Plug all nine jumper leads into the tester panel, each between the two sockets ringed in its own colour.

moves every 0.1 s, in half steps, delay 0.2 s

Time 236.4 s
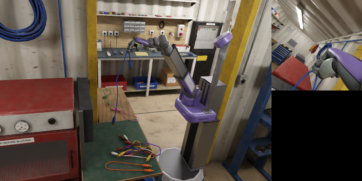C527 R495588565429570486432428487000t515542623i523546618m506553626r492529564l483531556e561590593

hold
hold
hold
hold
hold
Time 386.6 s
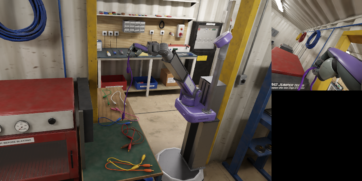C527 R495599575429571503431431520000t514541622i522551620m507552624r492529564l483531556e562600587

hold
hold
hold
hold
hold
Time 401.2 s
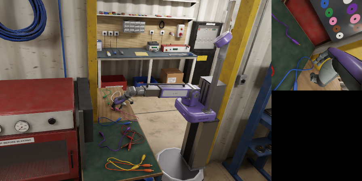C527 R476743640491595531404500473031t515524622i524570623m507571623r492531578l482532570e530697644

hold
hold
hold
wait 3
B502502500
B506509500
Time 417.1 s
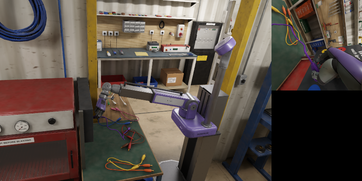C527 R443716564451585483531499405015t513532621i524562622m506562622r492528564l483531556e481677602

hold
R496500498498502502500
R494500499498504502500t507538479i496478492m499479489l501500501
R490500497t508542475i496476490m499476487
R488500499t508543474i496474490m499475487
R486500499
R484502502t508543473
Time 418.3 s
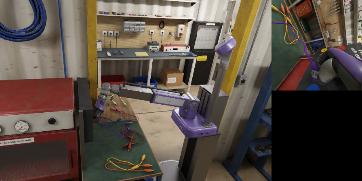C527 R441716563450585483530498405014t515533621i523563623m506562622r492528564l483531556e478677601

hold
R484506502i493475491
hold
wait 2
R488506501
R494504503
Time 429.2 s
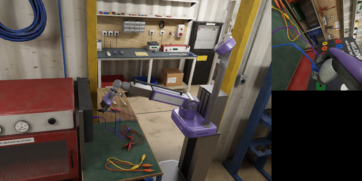C527 R449714581447584493512499401015t513532622i524561623m507562623r492529564l483531556e491675615

R485518493498490498500t505528487i498487496m498484492
hold
Rt504520492i498491497m498488494
Ri498492498m499489495
hold
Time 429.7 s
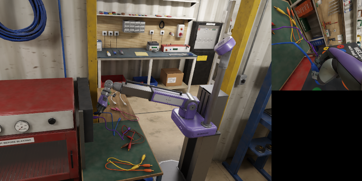C527 R444717577450585484528498404015t514532622i524561623m506562623r492529564l483531556e483678614

Rt502520493
hold
hold
R500498500500498502500
R496498500499496506500
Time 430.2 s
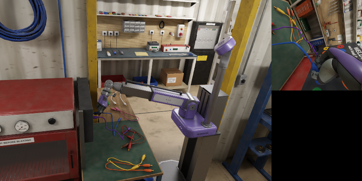C527 R444717577450585484527498404015t515532622i524562623m506562622r492529564l483531556e483678614

R492498499497494508500
R490498499499494506500
R490496499
R492496499t501520492
R492496499
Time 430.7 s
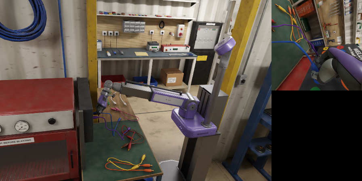C527 R442717577447582481531498405015t515532622i524562623m506562622r492529564l483531556e481678614

R492498499
R494498499t500520492i499490497
R496498498t500523491i498488497m499487495
Rt501526489i498487496m499486494
R498498500t501527488i497486496m499485493
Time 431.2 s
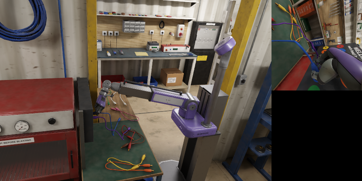C527 R440716576447583481531498405015t515532622i524562623m506562622r492529564l483531556e479678614

hold
hold
R496498500
R494498499t504538479i497479493m500479489l501500501
R490500499t505542474i496476491m500477487
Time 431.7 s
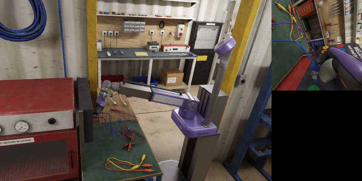C527 R439716576447583481531498405015t514532622i524562623m505562623r492529564l483531556e479678614

R490500499t506544473i495475491m500475486
R488500499i494476491
R486502499i495474490
R484502500t505544472i495475490
R484502498
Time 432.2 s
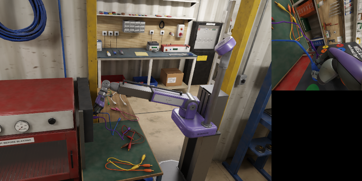C527 R438716576447583481531498405014t514533622i524561623m505561622r492529564l483531556e477678613

R484502500
R482504498i493476491
Rt507544471
hold
hold
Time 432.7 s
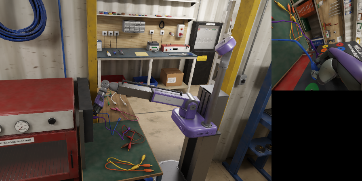C527 R437716575447583481532498405013t517533621i528562623m506561622r492529564l483531556e476678613

R484506500
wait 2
R490506501
R496504500
R500502502
R504500502t504535481i493481494m500481491
Rt501513495i497494498m500493497r500500499
R502500500t501500500i501500500m499500500r500500501l500500499
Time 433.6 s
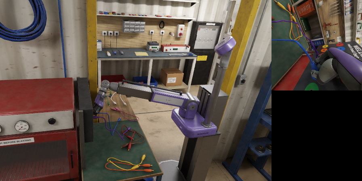C527 R437716575447582481531498405013t516533622i527561623m505561622r492529564l483531556e477678613

Ri502501500m497500500r499500500l500500499
R502498502t500500499m499501499r500500499l500500501
R506490503t500500499i500501500r500500499l500500501
R515478509500502498500t501499499i500503500m499503499
R530464521499508494500t500496500i498507501m500506500r500500503l500500502
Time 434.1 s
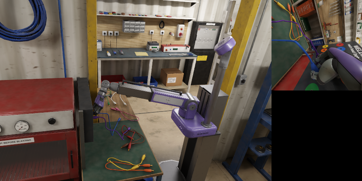C527 R437716575447582481531498405018t516530622i528563623m506564623r492528565l483531556e477678613

R544462538501514490500t499493500i498509500m500510500r500499505l500500508
R554480561500524484500t499494501i497506500m501508501r500502509l500500507
R554504579502532478500t499497501m501504501l500501510
R551530596501538474500i498499500m500500501r500501504
R548548600499540472500m500498500r500501503l500501503
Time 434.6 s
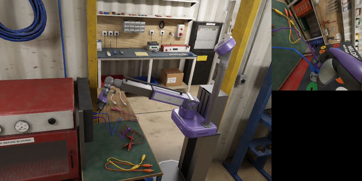C527 R447711585452587488519496402033t516524622i526572623m506573623r492529571l482530563e488672621

R544558602497538472500m500498500r499501503l500501502
R542562602498538474500l500501502
R540566605496538476500m500499500r500501502
R540566605496536476500l500501502
R540566605494536476500r500500501l500501502
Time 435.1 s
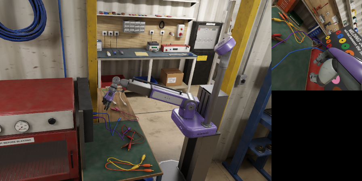C527 R459725610472596499484494402032t515524622i524571623m506571623r491531577l482532568e500683640

R540566603492536479500
R540568605490536481500
R538566603490536481500
R535560593490532483500
R529550576491526487500
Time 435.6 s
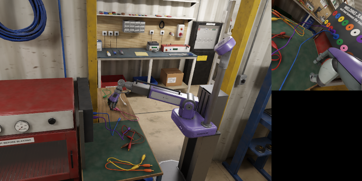C527 R469742637490599497452493412032t515524622i524571623m506571623r491531578l482533570e510698661

R521534552493518491500
R513520533497512494500
R508510515
R502502504
R500498500500500500500
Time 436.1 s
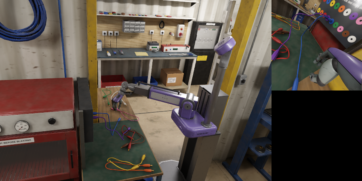C527 R475752652498600492436492423032t515524622i524571623m506571623r491531578l482533570e514705671

hold
hold
B500496500
B501486500
B503471500
B505456500
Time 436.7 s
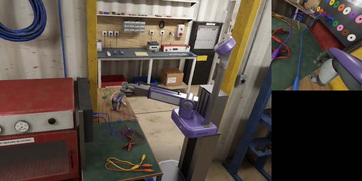C527 R475752653498600492436493423032t515524622i524571623m506571623r491531578l482533570e514705673

B505445500
B505440500
B506440500
B506445500
B505453499
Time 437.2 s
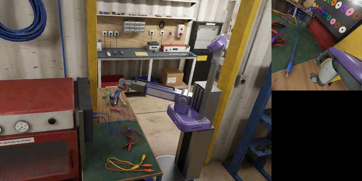C527 R465752677498600492436492423032t515524622i524571623m506571623r491531578l482533570e503705699

B503465499
B502480500
hold
hold
hold
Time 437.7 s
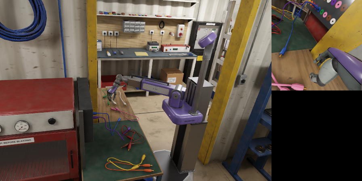C527 R458753695498600491436492423032t515524622i524571623m506571623r491531578l482533570e498705713

hold
hold
hold
hold
R499502510498504498500
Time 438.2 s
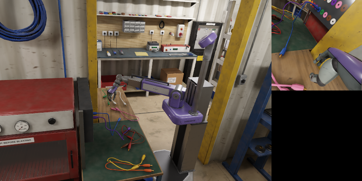C527 R458752694498600492436492423032t515524622i524571623m506571623r491531578l482533570e498705713

R494506523496508496500
R486514544491516493500
R480522562487524489500
R474530585483532486500
R470534601479538486500
R468538610475540486500
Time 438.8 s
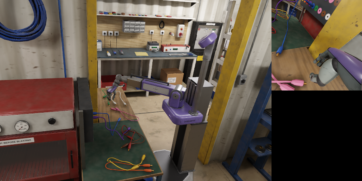C527 R455756703503599484426491433032t515524622i524571623m506571623r491531578l482533570e494710725

R468540608473540487500
R471540599473538489500
R476540589475536492500
R482542566480528496500
R490542537486520497500
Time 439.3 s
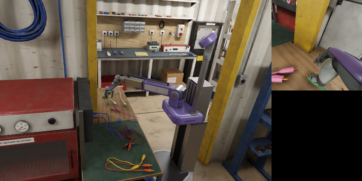C527 R447766729505591460407489464032t515524622i524571623m506571623r491531578l482533570e490723751

R497536510
R502526496498504500500
R503512492
hold
hold
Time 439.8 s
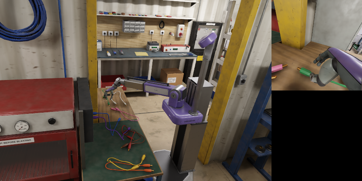C527 R445775735501587451403488477032t515524622i524571623m506571623r491531578l482533570e491732755

hold
hold
hold
R500498498
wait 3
R503508490500502500500
R506516481
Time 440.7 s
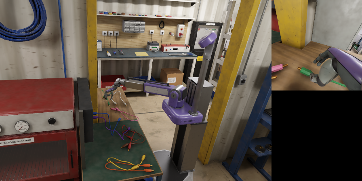C527 R445775735501587451403488477032t515524622i524571623m506571623r491531578l482533570e491732755

R508524475
R508528477
R504530484500502500500
R503528492
R502522496
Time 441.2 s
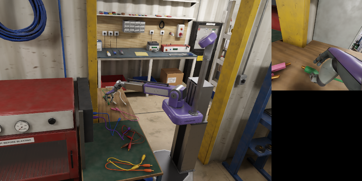C527 R446781730501587451403488478032t515524622i524571623m506571623r491531578l482533570e493738750

R502516498
hold
hold
Rt499503500i500494500m500496500
Rt499505500i500492500m500495500
Ri500492499m500495500
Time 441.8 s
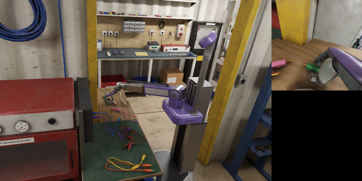C527 R446785730500587451403488478031t516525622i524571623m506571623r491531578l482533570e493740750

Rt498505500i500492499m500495500
Rt498504500m500495500
Rt498500500i499501500m500494500
Ri499502500m500494499
Rt499502499i499498499m500499499
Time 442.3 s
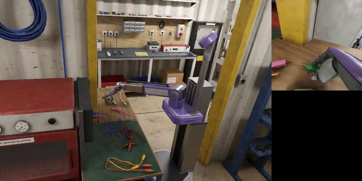C527 R446785729500587451403488478019t516529623i525562623m506563623r491531578l482533570e493740750

Rt500514496i499492498m500494497r500500498l501499499
Rt501525491i498486497m499489495r500499496l501499497
Rt503532486i498484495m499485493l502499496
Rt503530486r500499496l502499496
Ri497484495m499485493r500499496l502500496
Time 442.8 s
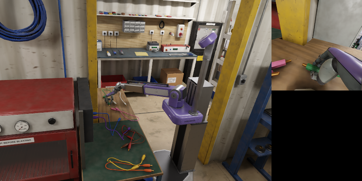C527 R446785729500587451403488478016t516531622i524561623m506562623r491531576l482532568e493741750

Rt503529487r500499496l501499496
Rr500499496l501499496
Rt503528487i498483495r500499496l501499496
Rr500499496
Rr500499496l500500498
